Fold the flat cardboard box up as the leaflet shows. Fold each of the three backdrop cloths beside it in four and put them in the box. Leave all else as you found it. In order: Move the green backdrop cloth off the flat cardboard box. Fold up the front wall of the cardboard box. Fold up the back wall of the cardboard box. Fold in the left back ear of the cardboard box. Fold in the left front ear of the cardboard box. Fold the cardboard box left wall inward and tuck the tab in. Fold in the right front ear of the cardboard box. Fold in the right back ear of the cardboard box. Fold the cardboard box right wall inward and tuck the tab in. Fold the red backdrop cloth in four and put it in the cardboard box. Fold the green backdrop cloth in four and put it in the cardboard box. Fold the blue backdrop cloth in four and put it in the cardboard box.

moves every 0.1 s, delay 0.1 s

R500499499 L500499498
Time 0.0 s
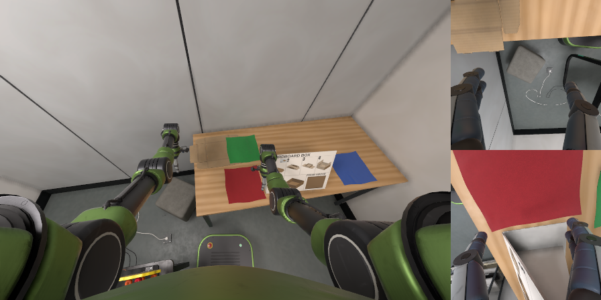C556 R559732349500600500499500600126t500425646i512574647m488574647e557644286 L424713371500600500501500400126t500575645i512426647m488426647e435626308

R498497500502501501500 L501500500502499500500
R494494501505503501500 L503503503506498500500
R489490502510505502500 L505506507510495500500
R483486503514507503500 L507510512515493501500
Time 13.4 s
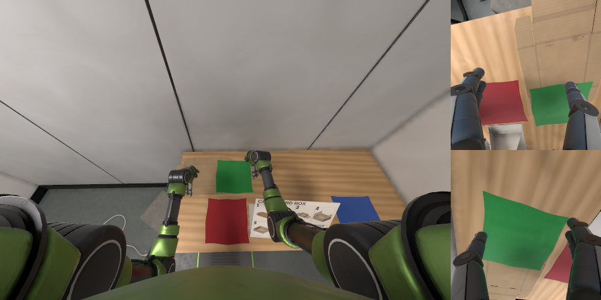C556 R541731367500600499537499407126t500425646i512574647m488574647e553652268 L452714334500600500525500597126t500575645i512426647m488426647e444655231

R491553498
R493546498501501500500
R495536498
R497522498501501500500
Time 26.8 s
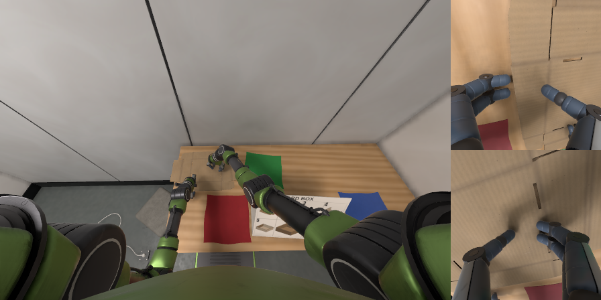C556 R484732367501600500599499484034t500474645i512525646m488525646e532636294 L449734333502598520513480597045t500531629i512470631m488470631e445654223

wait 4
L501500499
hold
hold
L501499500
hold
hold
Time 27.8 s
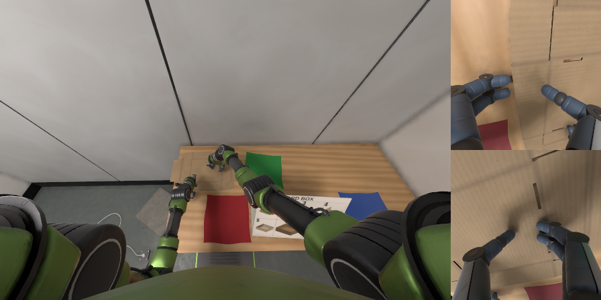C556 R484732367501600500599499484034t500474645i512525646m488525646e532636294 L449734333502598520512480597045t500531629i512470631m488470631e445654223

hold
R500501499
R500503499501500501500
R500506499
R501507499
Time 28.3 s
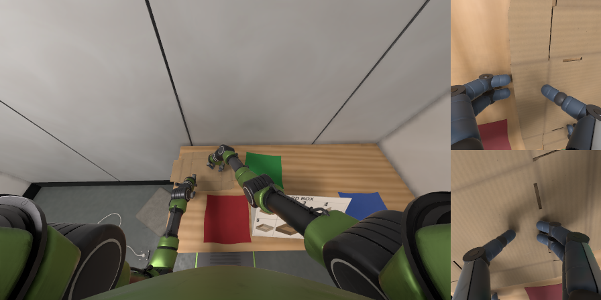C556 R484732368500600500599500484034t500475645i512526646m488525646e532636295 L449734333502598520512480597045t500531629i512470631m488470631e444654223

Rt500498501
R501506499
R501505499i500500501m500500501
Rt500497501
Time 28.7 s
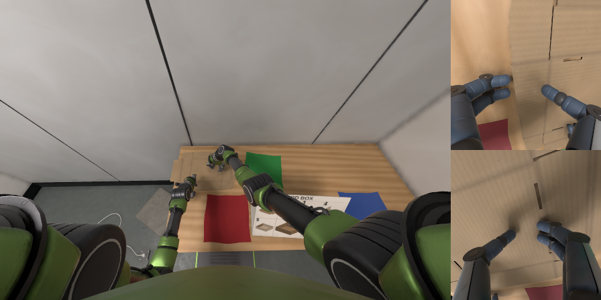C556 R483732368500600501599500484034t500475645i512526646m488525646e531635296 L449734334502598520512479597045t500531629i512470631m488470631e444654224

R502504499
Rt500496501i500499501m500500501
R502503499
hold
Rt500496501m500501501
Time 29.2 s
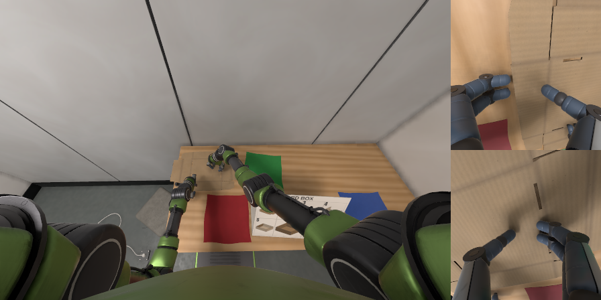C556 R484732368500600500599500483034t500474645i512525646m488525646e532636295 L449734334502598520512480597045t500531629i512470631m488470631e444654224

hold
Rm500502501
Rt500497501i500501501
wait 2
Rt500497501
L501501499
Rm500503501
L500502499
L500502500
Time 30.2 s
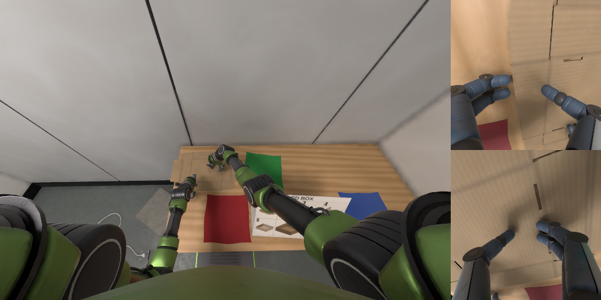C556 R484732368500600500599500483035t500473646i512525647m488525647e532636295 L449734334502598520512480597045t500531629i512470631m488470631e444654224

Ri500502500 L500502500
Rt500498501 L500502500
L500502500
Rm500503501 L500502500
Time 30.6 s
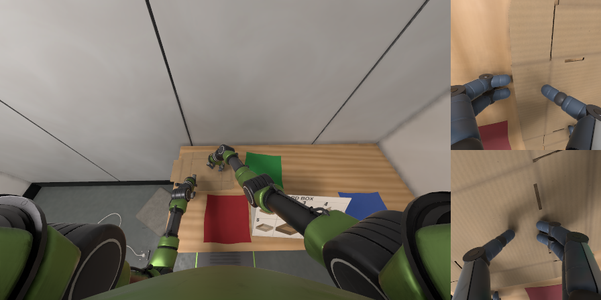C556 R484732368500600500599500483035t500473646i512526647m488525647e532636295 L449735334502598520512480597045t500531629i512470631m488470631e444654224

Rm500503501
L501502499
R501504498
L501502499
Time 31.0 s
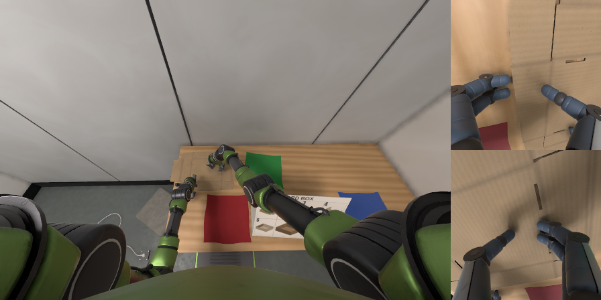C556 R484732368500600500599501484035t500474646i512526647m488525647e532636295 L449735334502598520512480597045t500531629i512470631m488470631e444654224

L500502500
Ri500500501m500503501 L500502500
L500502500
Rt500497500 L500503500
hold
Rt500497500 L500500500m500500501
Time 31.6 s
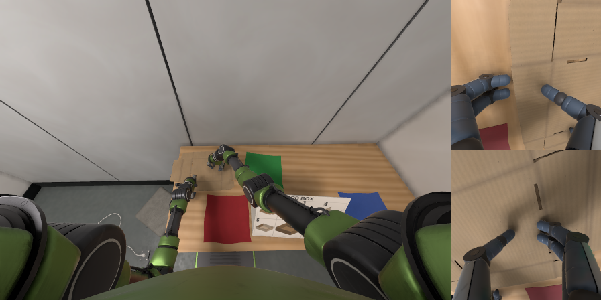C556 R483732368500600501599500483037t500472646i512526647m488525647e532636296 L449736334502598520512480597044t500531629i512470630m488470630e444654225

Li500500501
hold
Rt500499500i500499500
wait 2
Rt500500501
hold
Rt500501500 L501500500i500500501
L501500501
hold
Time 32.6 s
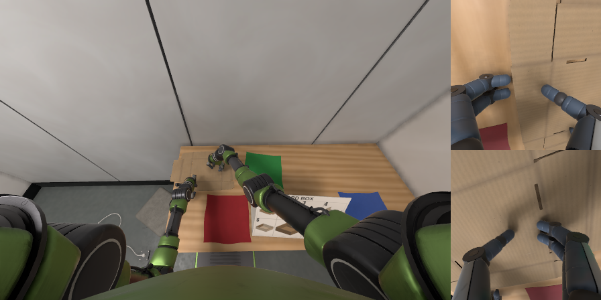C556 R483732368500600501599500483036t500473646i512526647m488526647e532636295 L449736334502598520512480597044t500531629i512470631m488470631e444654225

hold
R502505498m500502500 L500501501
Rt500501500
Ri500499499 L500500502
hold
L501501502
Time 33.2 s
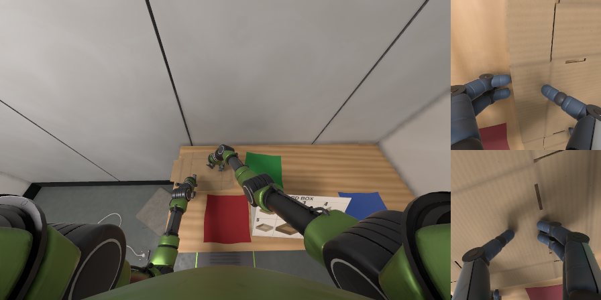C556 R483732368500600501599500484036t500473645i512526646m488526646e531636296 L449736334502598520512480597044t500531629i512470631m488470631e444655226

Rt500501500 L501501502
Rt500504499i500498500m500498500
Rt500507498i500496499m500495499 Li500500499
L501500502
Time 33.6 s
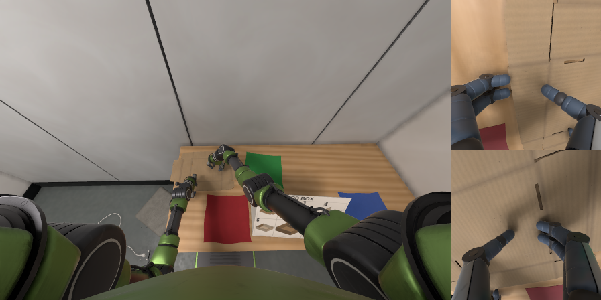C556 R483732368499600501599501484035t500474645i512524646m488526646e532635296 L449736335502598520512480597045t500531629i512470631m488470631e445655226

Ri500497500
Rt500501500 L500500502i500501500
R500504498t500499501i500500501m500498501 L500500502
Rt500498501i500501501m500499501 L500500502
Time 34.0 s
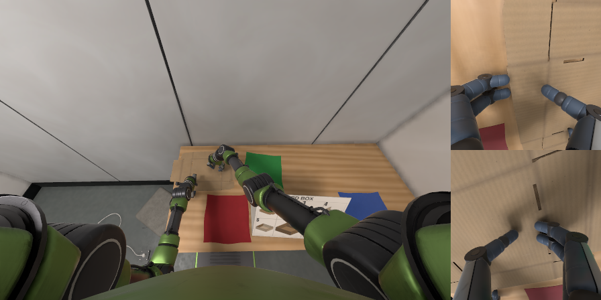C556 R484733368500600501599500483027t500479644i512522645m488524645e531635296 L449736335502598520512480597045t500531629i512469630m488470631e444655226

Rt500497501i500502501m500500501
Rt500496501 L500500502
Rm500501501 Li500503500
Rt500496501 L501500502
Ri500503501 L501501502
L501501503i500504500
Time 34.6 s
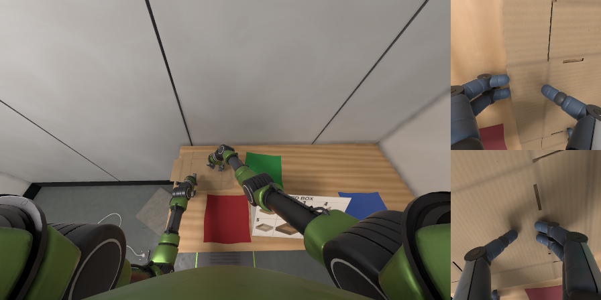C556 R484733369500600501599500484028t500478644i512522645m488524645e531635296 L449736336502598520512480597045t500531629i512468631m488470631e444655227

Rt500496501 L500500500i500505500
L500500499
Li500506500
hold
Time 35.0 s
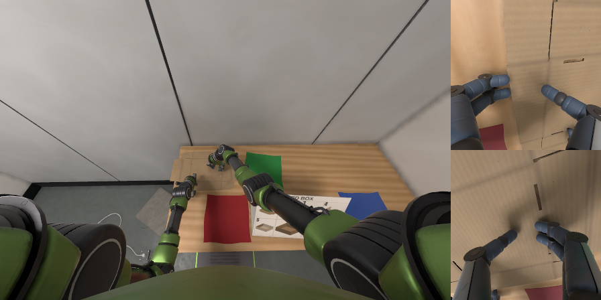C556 R484732368500600501599500484029t500477644i512523645m488524645e531635296 L449736336502598520512480597045t500531629i512469631m488470631e444655227

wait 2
L501500501m500499500
Rm500501501
L501499502
L501498502
L501497502
L501496502i500505499
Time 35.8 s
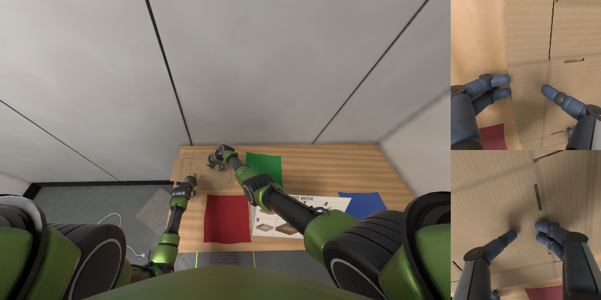C556 R484732369500600501599500484029t500477644i512523645m488524645e531635296 L449735336502598520512480597045t500531629i512469631m488470631e445655226

L501496501
L501495501i500505498
L500494501501501500500
L500493501
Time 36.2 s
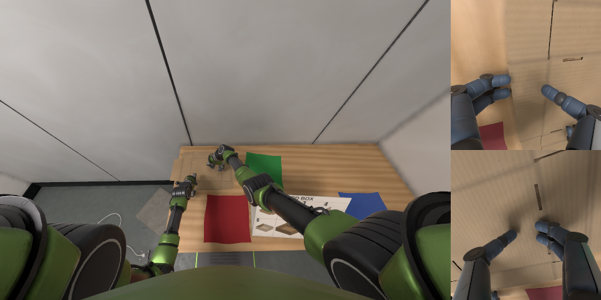C556 R484732368500600501599500483030t500477644i512523645m488524645e531635296 L449734336502598520512479597044t500531629i512472631m488470631e444655226

L500493501i500500499
L500494500500500500500i500497501
hold
Li500497501
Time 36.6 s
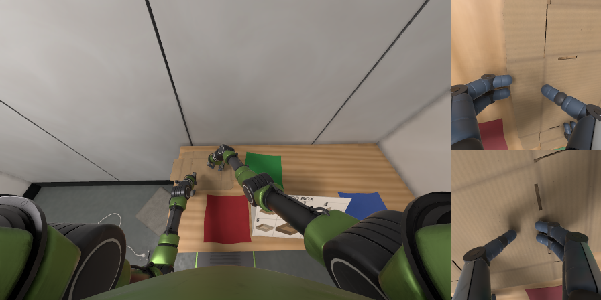C556 R483732368500600501599500483030t500477644i512523645m488524645e531635296 L449732336502598521513479597044t500531629i512472630m488470631e445655225

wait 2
R501505496 L501499500
R501507496
R501508496
R502509496
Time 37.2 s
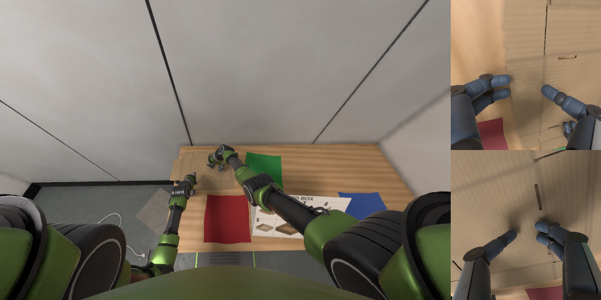C556 R483733369500600501599500483030t500477644i512523645m488524645e531635296 L449732336502598521513479597045t500531629i512470631m488470631e444655226

L500500500
Rt500498501i500502501
Rm500500501
Rt500499501i500501501
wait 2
Rt500498501 L500502499497500500500
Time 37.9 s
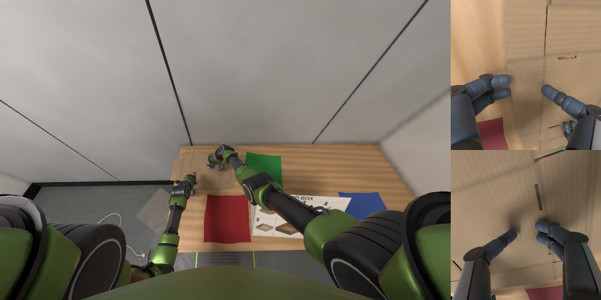C556 R483733369500600501599500483030t500477644i512523645m488524645e531635297 L449732337502598521513479597045t500531629i512470631m488470631e444655226

L500504498494500500500
L500505498492500501500
Ri500502501 L500506497491500501500
L500506496491500501500
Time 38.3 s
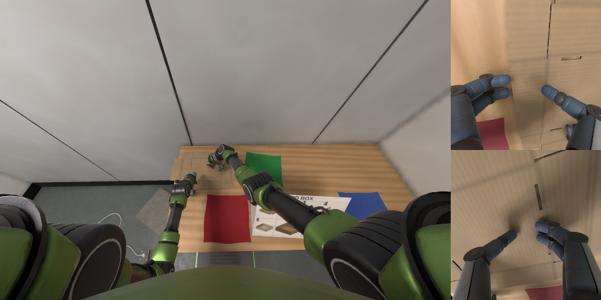C556 R483733369500600501599500483030t500477644i512523645m488524645e531635297 L449733336502599514513486598045t500531629i512470631m488470631e444655229

L500506497492500501500
L500504498494500501500
hold
hold
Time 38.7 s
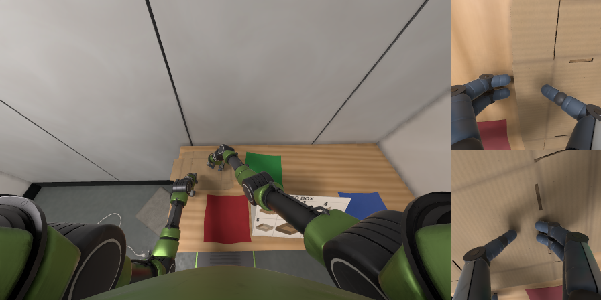C556 R483733369500600501599500483030t500477644i512523645m488524645e531635297 L449735335501600506513494599045t500531629i512470631m488470631e444655231

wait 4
L500500501
L500501501
hold
hold
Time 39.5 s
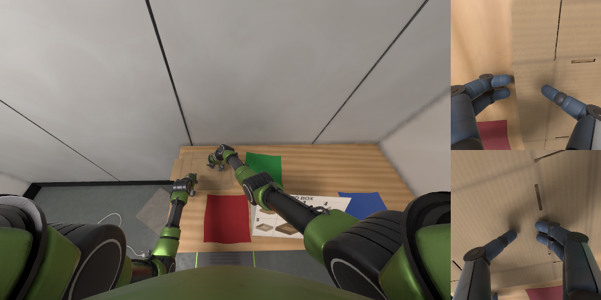C556 R483733369500600501599500483030t500477644i512523645m488524645e531635297 L449735335501600506513494599045t500531629i512470631m488470631e444655232

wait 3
L501501500
L501502500
hold
L500502500
L500502501
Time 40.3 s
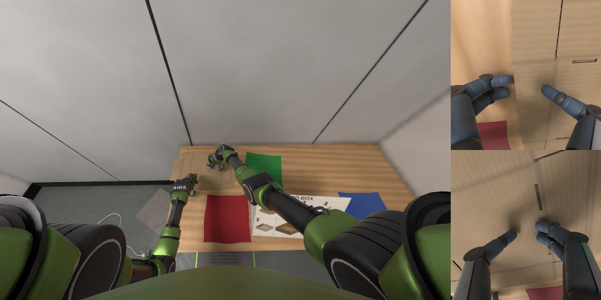C556 R483733369500600501599500483030t500477644i512523645m488524645e531635297 L449736335501600506513494599045t500531629i512470631m488470631e444655232

L500503500
hold
L500503500
hold
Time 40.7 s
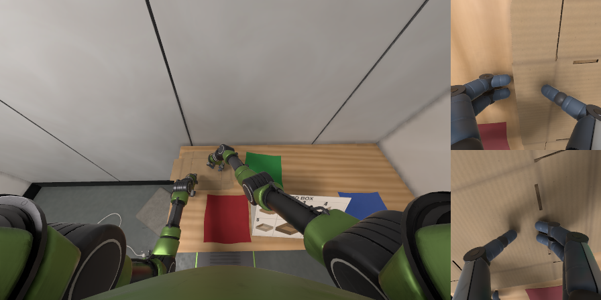C556 R483733369500600501599500483030t500477644i512523645m488524645e531635297 L449737335501600506513494599045t500531629i512470631m488470631e444655232

L500503500
L500503500
L500500500
Lm500501500
hold
hold
Lt500500501
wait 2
L500501500
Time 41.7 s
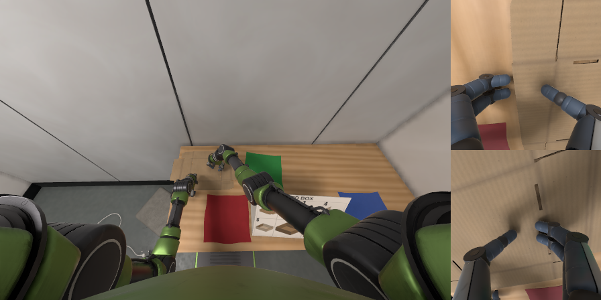C556 R483733369500600501599500483030t500477644i512523645m488524645e531635297 L449737335501600506513494599044t500531630i512470631m488470631e444655232

L500502500501500500500
L500502499502500499500
L500503499502500499500
L500503499502500499500
L500500500500500500500
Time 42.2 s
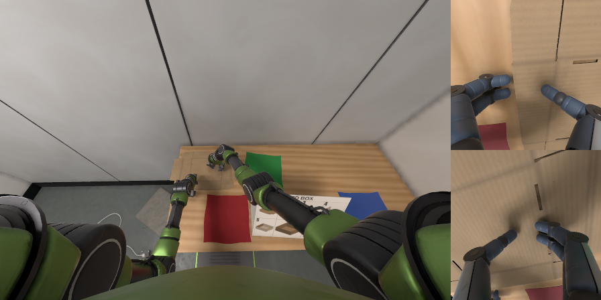C556 R483733369500600501599500483030t500477644i512523645m488524645e531635297 L449737335502600509513491599044t500531630i512470630m488470630e444655231

L500500500500500500500
Lm500499500
Lt500500499
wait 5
L500500501
hold
L500500502
hold
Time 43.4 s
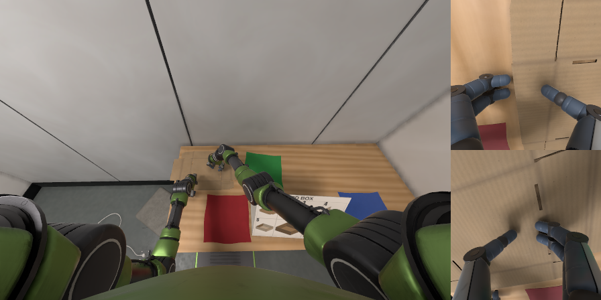C556 R483733369500600501599500483030t500477644i512523645m488524645e531635297 L449737335502600508513491599044t500531629i512470631m488470630e444655231

L500500502
hold
L501501502
hold
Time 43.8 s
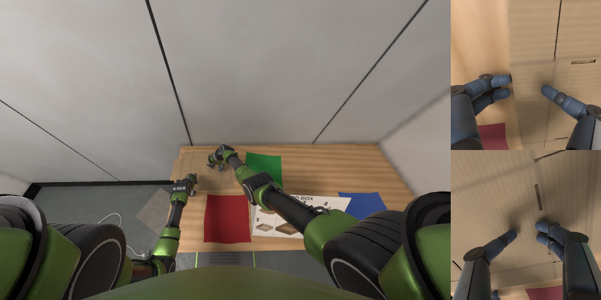C556 R483733369500600501599500483030t500477644i512523645m488524645e531635297 L449737336502600508513491599044t500531629i512470631m488470630e444655232

L501501502
L500500502
L500500502
hold
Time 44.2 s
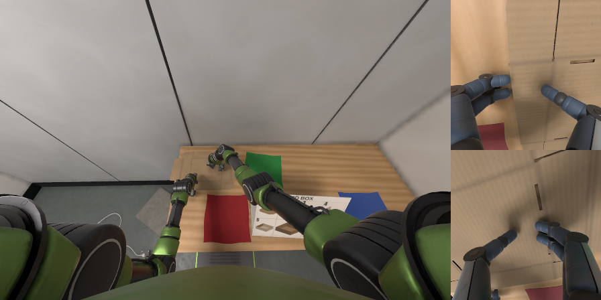C556 R483733369500600501599500483030t500477644i512523645m488524645e531635297 L449737336502600508513491599044t500531629i512470631m488470630e444655232

L500501502
hold
hold
L500500502
hold
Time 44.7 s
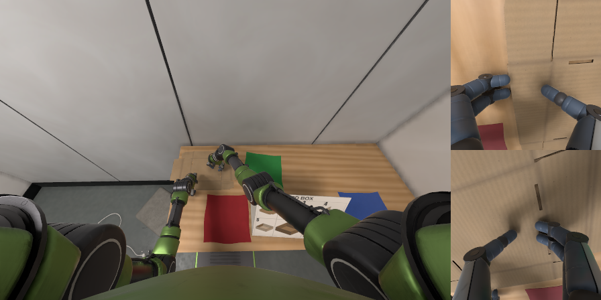C556 R483733369500600501599500483030t500477644i512523645m488524645e531635297 L449737337502600508513491599045t500531629i512469630m488470630e444655233

L500501502501500500500
L500501502i500502500
L500501502
hold
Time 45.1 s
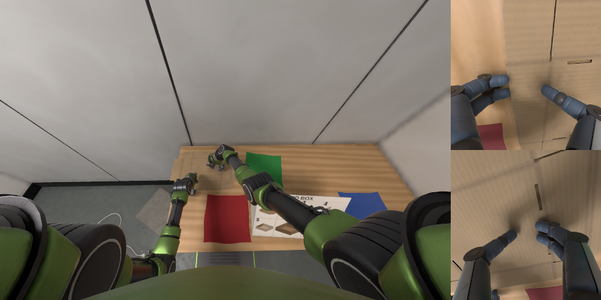C556 R483733369500600501599500483030t500477644i512523645m488524645e531635297 L449737337501600509513491599045t500531629i512468631m488470630e444656233

L500501503i500503500
Li500504500
L500501503
L500500500500500500500i500505500
Li500506500
L500501500
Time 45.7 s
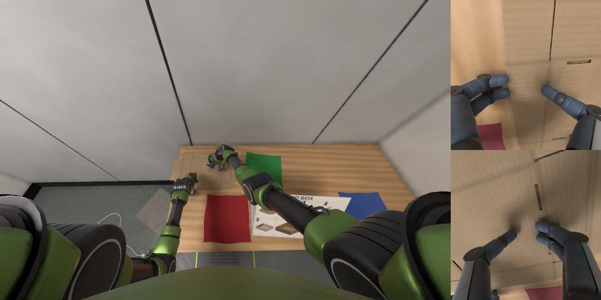C556 R483733369500600501599500483030t500477644i512523645m488524645e531635297 L449736337501600509512491599045t500531629i512468631m488470630e444656233

Li500506500
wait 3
L501500502i500506499
hold
L501499503
L501498503
hold
L500497503i500507498
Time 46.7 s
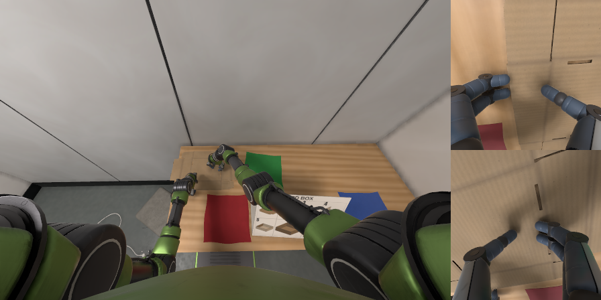C556 R483733369500600501599500483030t500477644i512523645m488524645e531635297 L449736337501600509512491599045t500531629i512469631m488470630e445655233

L500497503
L500496503
R502509496 L501495503i500508497
L501495503
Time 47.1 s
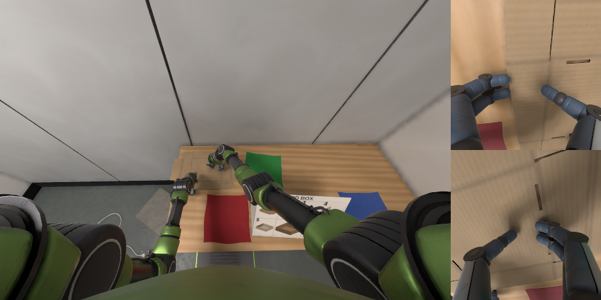C556 R483733369500600501599500483030t500477644i512523645m488524645e531635297 L449736337501600509512491599045t500531629i512469632m488470630e445655233

L501494503
L501494503i500509497
L501493503
Li500504498
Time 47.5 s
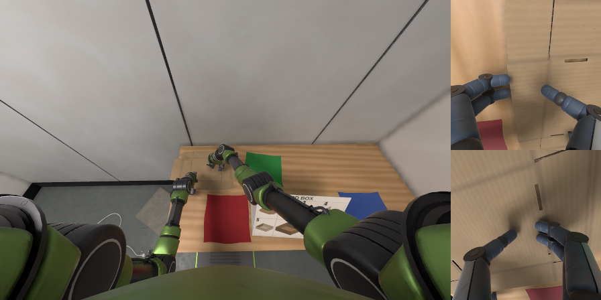C556 R483733369500600501599500483030t500477644i512523645m488524645e531634297 L449734338502600509512491599042t500531629i512474630m488470630e444655233

Li500496501
L500499500i500494501
Li500495501
Li500497501
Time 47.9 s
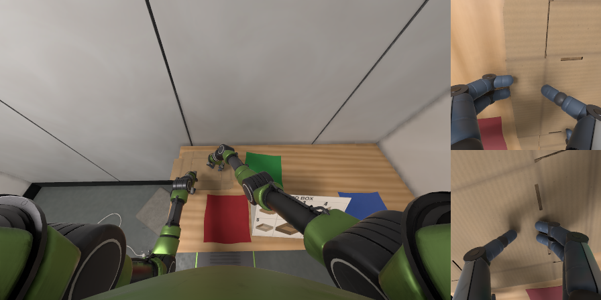C556 R483733369500600501599500483030t500477644i512523645m488524645e531634297 L449733338501600509513491599043t500531629i512473630m488470630e444655233

hold
L497496500501500500500
L492488499502500500500
L483478496504500500500
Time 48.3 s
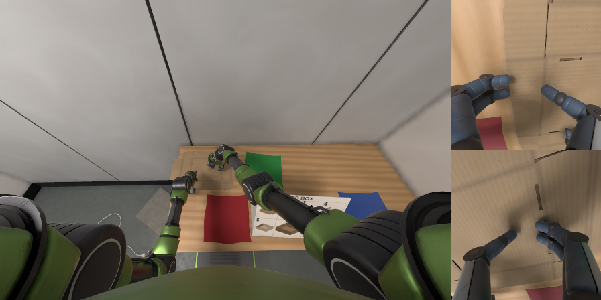C556 R483733369500600501599500483030t500477644i512523645m488524645e531634297 L448732338502600510513490599044t500531629i512470631m488470630e445655232

L473468494507499499500
L463465491509498499500
L455467489512497499500
L449473487513496499500
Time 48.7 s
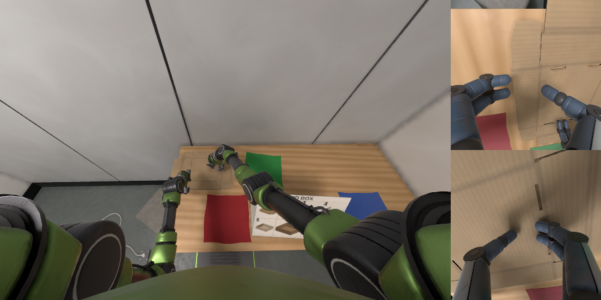C556 R483733369500600501599500483030t500477644i512523645m488524645e531634297 L438721336503598519511481598044t500531629i512470631m488470630e447654225

L446478486514495499500
L443482486515494500500
L442486485516493500500
L447491486514493500500
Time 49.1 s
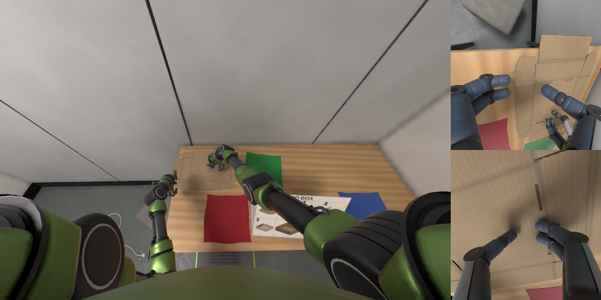C556 R483733369500600501599500483030t500477644i512523645m488524645e531634297 L420715331503594534505465594044t500531629i512470631m488470630e455653220

L455494488512494501500
L468497492509495501500
L482499495
L492500498
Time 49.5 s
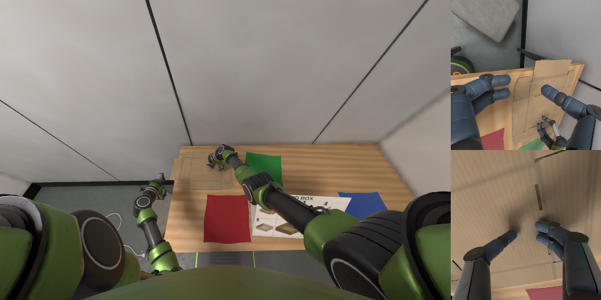C556 R483733369500600501599500483030t500477644i512523645m488524645e531634297 L408713329500589545499455589044t500531629i512470631m488470630e460653222

hold
hold
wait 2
R502508496e501505498 L501503500
Re503513493 L501507500e500507500
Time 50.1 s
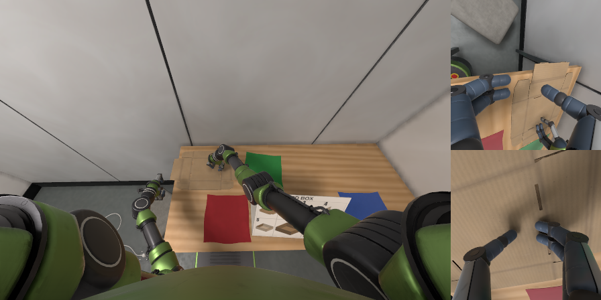C556 R483733369500600501599500483030t500477644i512523645m488524645e531635297 L407713328500589546499454589044t500531629i512470631m488470630e461653222

Re505523489 L501513500e500513500
Re506529487 L500517500e500518500
Re506532486 L500521500e500521500
Re506532488 L500522500e500522501
